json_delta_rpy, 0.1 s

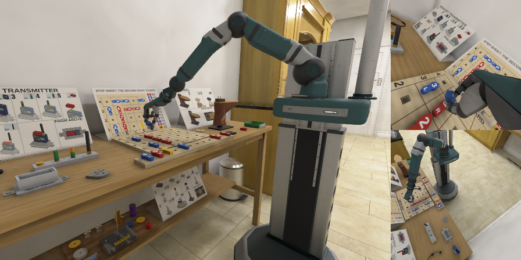R 407 -597 76, 13 -7 -99, 37 -92 11, 5, tips 15 32 124, 15 60 125, 7 44 64. Base. Camera 969 215 250, -72 -66 -21, -67 74 1

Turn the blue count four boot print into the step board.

{"arm": {"grip": 0.00}, "base": {"forward": 7.1, "left": 0.0, "turn_left": 0.0}}
